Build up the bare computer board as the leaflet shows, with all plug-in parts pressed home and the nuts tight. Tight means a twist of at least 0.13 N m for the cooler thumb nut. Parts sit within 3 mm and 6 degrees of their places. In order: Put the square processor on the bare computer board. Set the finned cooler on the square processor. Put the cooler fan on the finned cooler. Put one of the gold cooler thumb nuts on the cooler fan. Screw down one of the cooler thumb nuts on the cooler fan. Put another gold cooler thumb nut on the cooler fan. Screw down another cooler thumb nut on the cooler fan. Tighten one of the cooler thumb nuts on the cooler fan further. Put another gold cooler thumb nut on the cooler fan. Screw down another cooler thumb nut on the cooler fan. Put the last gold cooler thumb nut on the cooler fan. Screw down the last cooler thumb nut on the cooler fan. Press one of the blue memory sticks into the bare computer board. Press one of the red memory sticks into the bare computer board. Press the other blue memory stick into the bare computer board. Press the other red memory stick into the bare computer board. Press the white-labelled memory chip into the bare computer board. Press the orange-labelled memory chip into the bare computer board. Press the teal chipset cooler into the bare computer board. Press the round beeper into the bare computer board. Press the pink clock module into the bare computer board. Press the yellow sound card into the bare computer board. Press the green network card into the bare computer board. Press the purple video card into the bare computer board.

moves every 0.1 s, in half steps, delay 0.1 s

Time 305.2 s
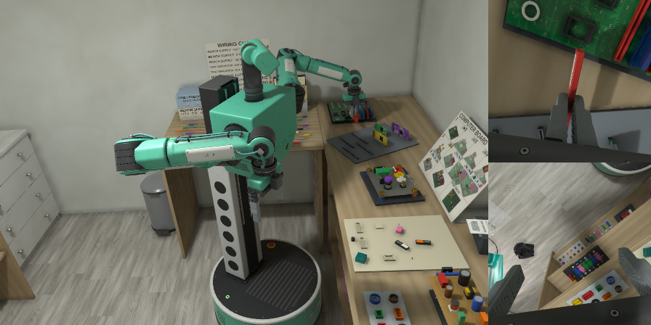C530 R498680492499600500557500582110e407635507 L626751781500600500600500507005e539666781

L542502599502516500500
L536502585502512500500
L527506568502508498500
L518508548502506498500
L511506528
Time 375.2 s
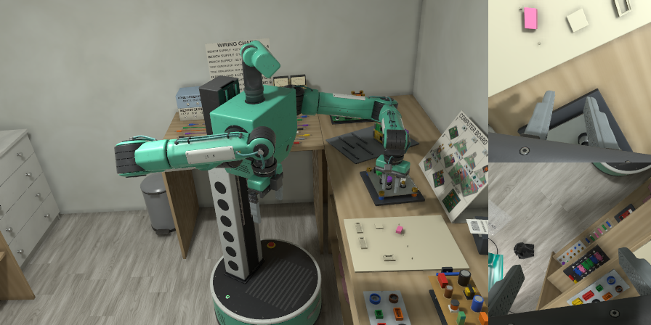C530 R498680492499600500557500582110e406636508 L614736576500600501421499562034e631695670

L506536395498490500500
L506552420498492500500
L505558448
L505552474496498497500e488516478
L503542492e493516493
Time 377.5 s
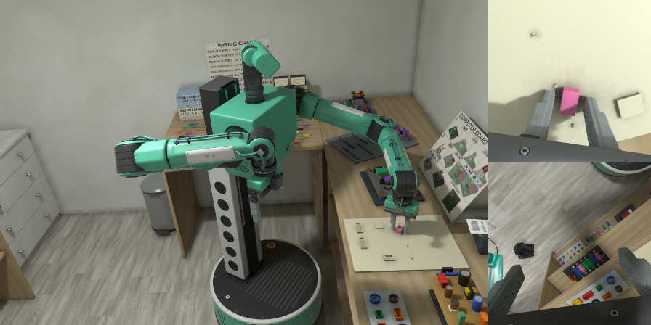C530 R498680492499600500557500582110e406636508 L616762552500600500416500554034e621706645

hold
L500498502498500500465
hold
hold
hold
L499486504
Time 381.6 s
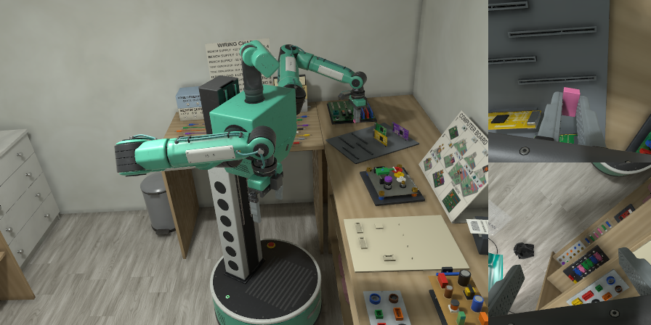C530 R498680492499600500557500582110e407636507 L619741748500600499490501600016e536659780

L500508626502514498500
L502510626500512500500e486510502
L501518620500512500500e493516503
L501526612502510500500e499522504
L500534591502508498500e510520504
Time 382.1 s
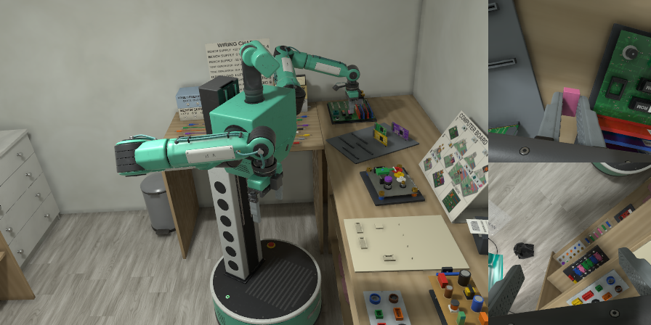C530 R498680492499600500557500582110e407636507 L620745781500600499502501600016e532662781

L501542565502506500500e514518502
L499540540502504500500
L501532518
L499520506
hold
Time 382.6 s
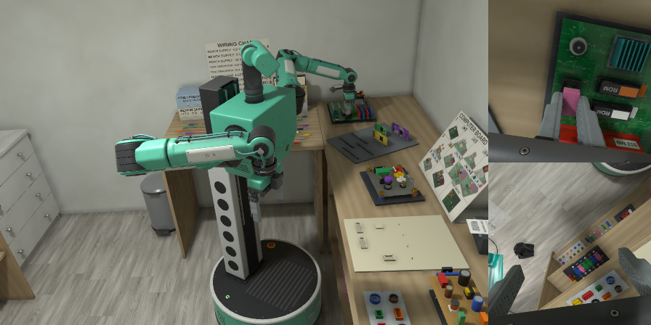C530 R498680493499600500557500582110e407636507 L620755795500600500506500600016e535666782

L498500500
hold
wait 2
L498498498
L499498496
L499498496
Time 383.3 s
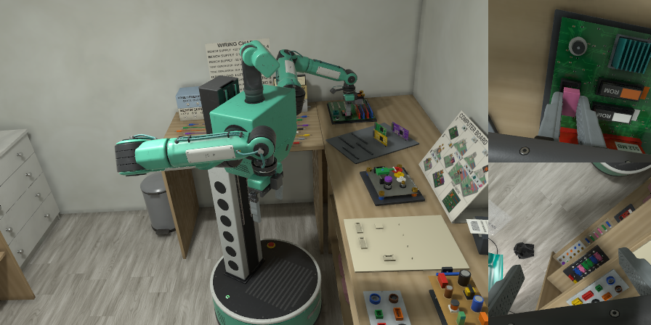C530 R498680493499600500557500582110e407636507 L620756794500600500506500600016e535666782

hold
hold
L498506500
L498512500500502498500
L498516500
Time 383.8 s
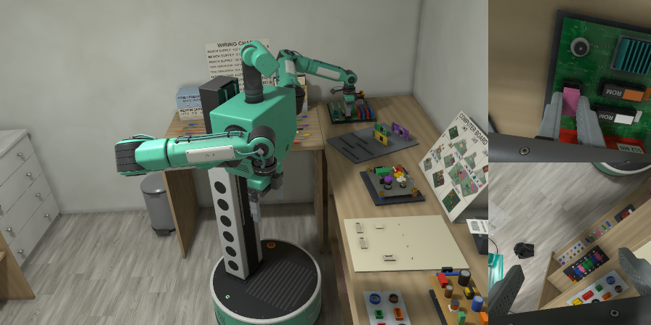C530 R498680492499600500557500582110e407636507 L620757794500600500506500600016e536666782

L498514500
L498508500
hold
hold
L498508500
L498514500
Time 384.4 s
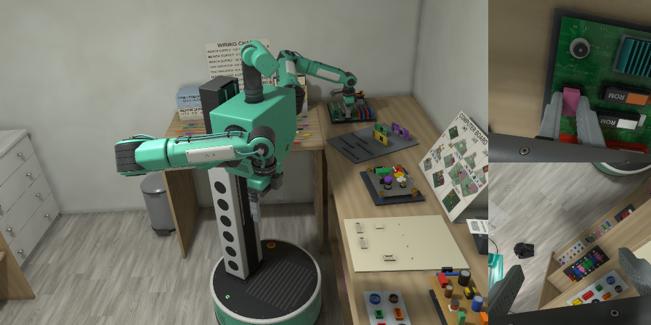C530 R498680492499600500557500582110e407636507 L620759794501600500506500600016e536667782

L498522500
L498528500
L498528500498500502500
hold
hold
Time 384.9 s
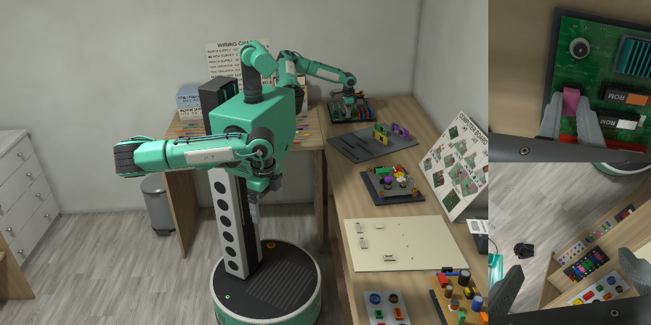C530 R497680492499600500557500582110e407636507 L620760794501600500506500600016e537667782

hold
L498516498
L498506498
L498500498
L498496498
L498494498
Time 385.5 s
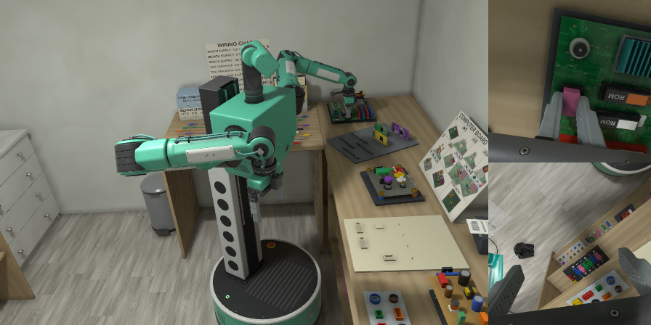C530 R498680493499600500557500582110e407636507 L620760794501600500506500600016e536667782

hold
hold
L498494498500500500518
hold
hold
hold
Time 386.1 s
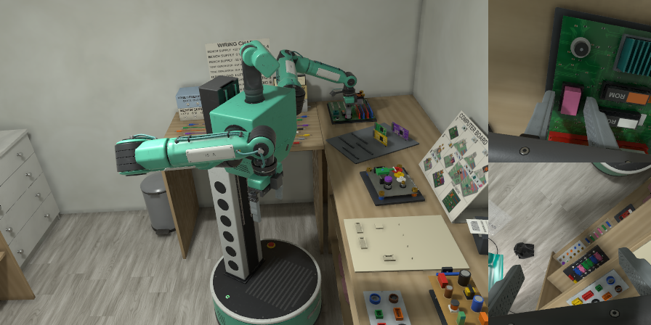C530 R498680492499600500557500582110e407636507 L620759794501600500506500600034e536666782

L498492500
L498474500
L506464479498508500500
L519466436498520500500
L531474406500534500500e518498499
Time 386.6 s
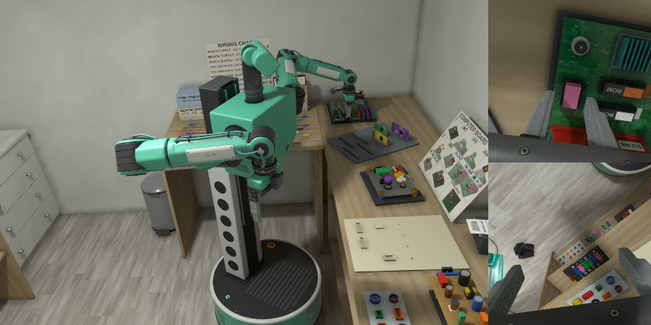C530 R498680493499600500557500582110e407636507 L621754791501600499511501599034e536664781

L535478392500544502500e531504499
L536482389500552500500e537504498
L536484389500560500500e543508497
L536484389500564500500
L536482387500564500500
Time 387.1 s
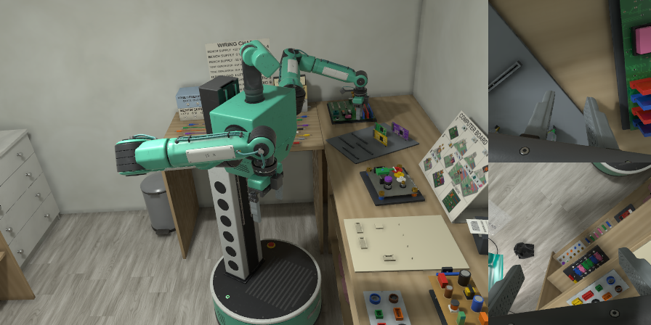C530 R498680492499600500557500582110e407636507 L631748761500600500555500584034e546666781

L536482389500560500500
L535484392498556502500
L531486402498546500500
L525486415500534500500
L520488432500524500500
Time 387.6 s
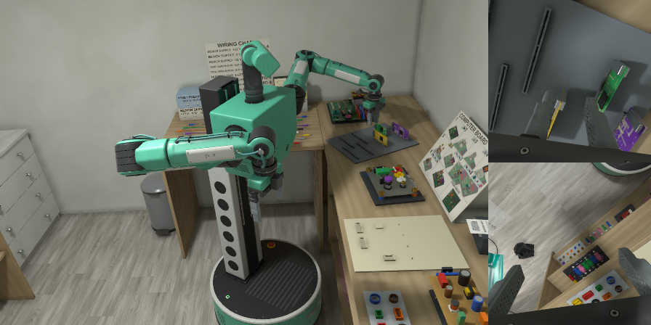C530 R498680492499600500557500582110e407636507 L640745735500600500587500549034e561668778

L515492450500518500500
L508494469500510500500
L502496488
hold
hold
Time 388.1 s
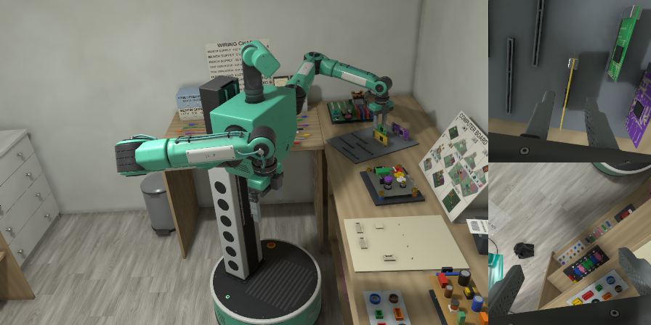C530 R498680492499600500557500582110e407636507 L644743723499600500593500536034e569671775

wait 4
L498498502
hold
hold
hold
L502524490498502498485e511510496
L503546480
L503546484
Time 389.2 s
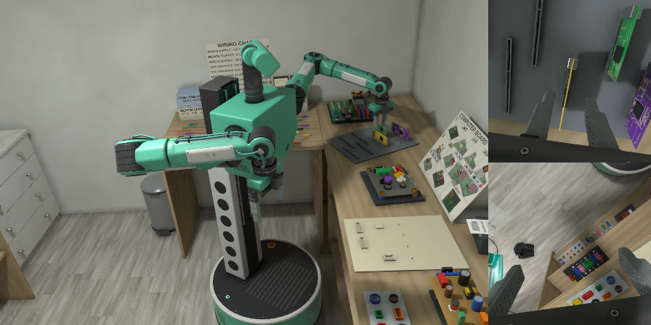C530 R498680492499600500557500582110e407636507 L644747722500600500593500536022e571672774

L501532496
L498516502
L498504502
hold
L498498500
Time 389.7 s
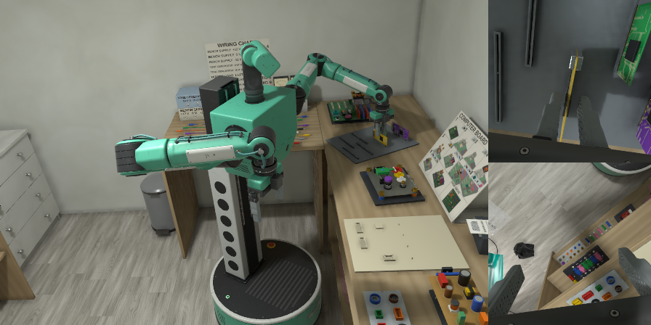C530 R498680492499600500557500582110e407636507 L645753721500600500593500536019e573672774

hold
hold
L498498502500500500480
hold
hold
L498498500
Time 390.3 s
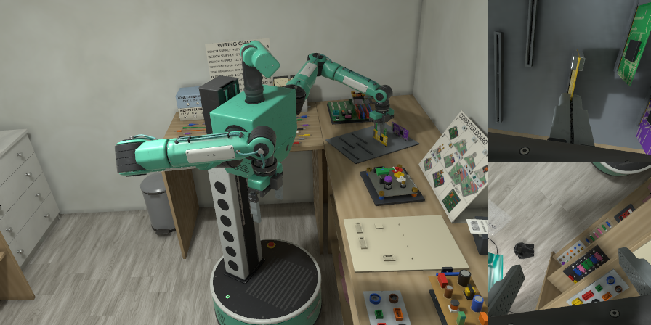C530 R498680492499600500557500582110e407636507 L645753721500600500593500536000e573672774

L498486500
L498468500
L489456516
L473458548500504500500
L459468580500506500500e424484525
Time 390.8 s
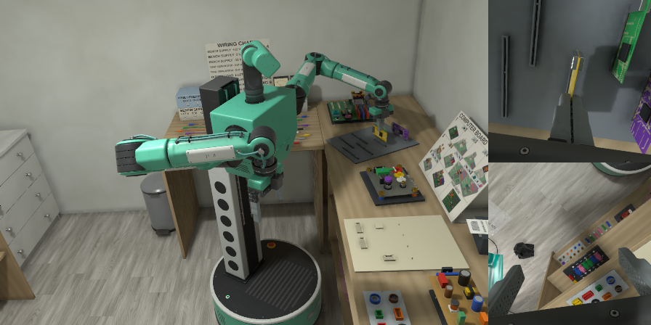C530 R498680492499600500557500582110e407636507 L643745725500600500594500535000e567670776

L451476603500508500500e410480525
L449484615500510500500e411480519
L452490622500512500500e412482515
L456492624500514500500e419486510
L461494627502516500500e436490505
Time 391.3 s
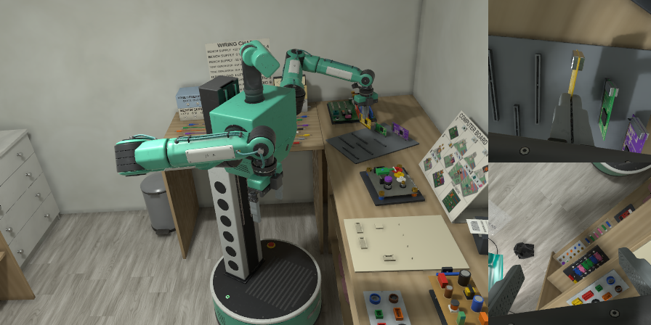C530 R498680492499600500557500582110e407636507 L630742756500600499597500525000e543665781

L467494628502516500500e447494503
L471494629500516500500e461498501
L475494630500518500500e473504501
L481494631502518500500e487510502
L487496632502516500500
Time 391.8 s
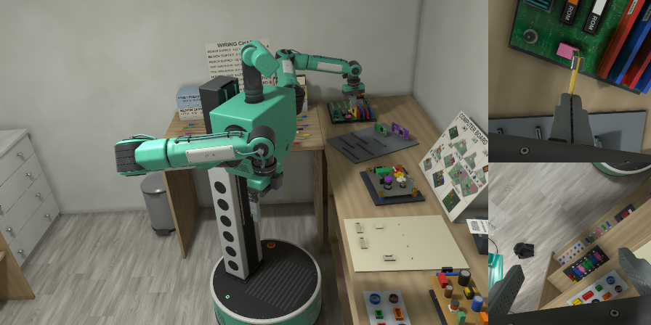C530 R498680492499600500557500582110e407636507 L623741791500600499600500509000e533666782

L493496631502516500500
L499496630502514500500
L504498629502512500500
L508504617502510500500
L511510599502508498500
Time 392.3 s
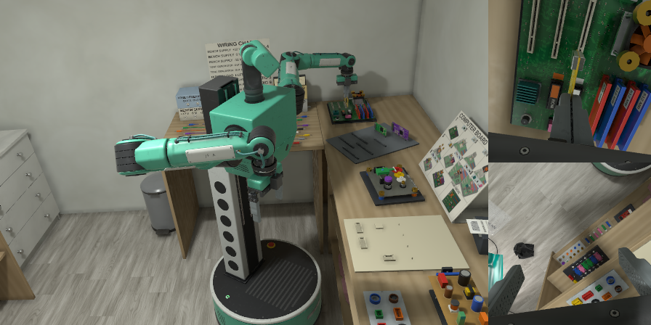C530 R498680493499600500557500582110e407636507 L623741826500600499600500497000e543671782

L509516575502506498500
L507520550
L506516525502502500500
hold
L500498500
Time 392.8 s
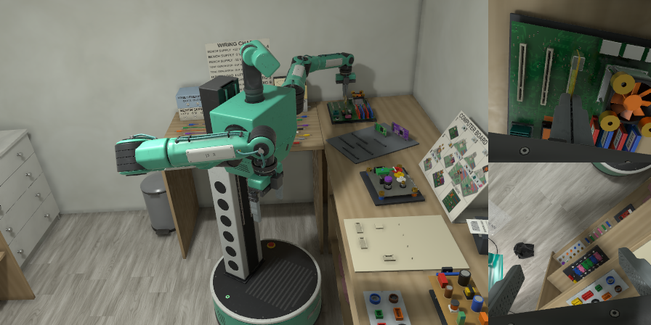C530 R498680493499600500557500582110e407636507 L625746838500600499600500494000e554676780

L498496500502500500500
hold
L500502498
L500508498
L500512498
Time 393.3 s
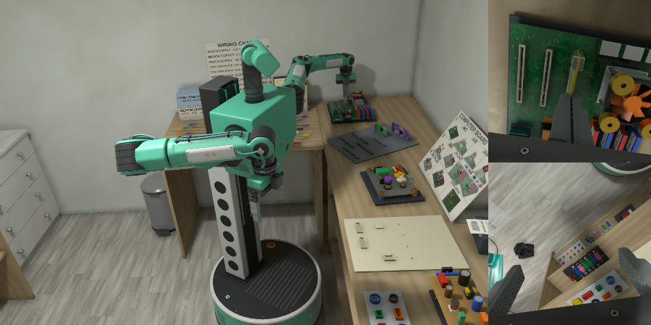C530 R498680493499600500557500582110e407636507 L625747838500600500600500494000e554676780

L498510500
L498508500
L498510500
L498508500
L498504500
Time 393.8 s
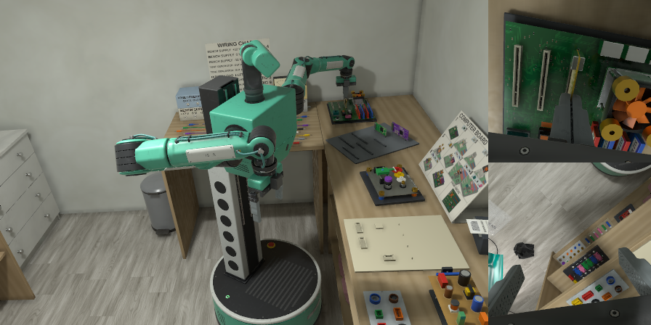C530 R498680493499600500557500582110e407636507 L625750838500600500600500494000e555677780

L498500500
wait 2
L498510500
L498520500
L498530500
L498538500500500500500
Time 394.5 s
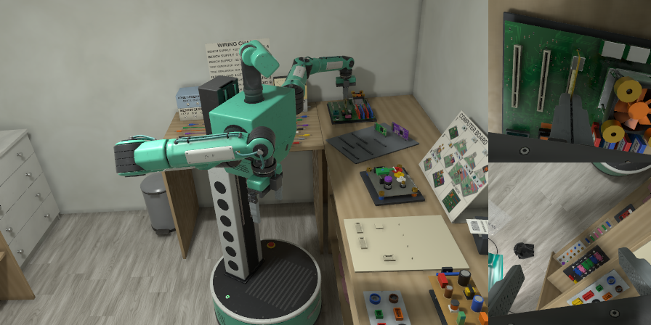C530 R497680492499600500557500582110e407635507 L625750838501600500600499494000e555678780

L498538500
hold
hold
L498524500
L498510500
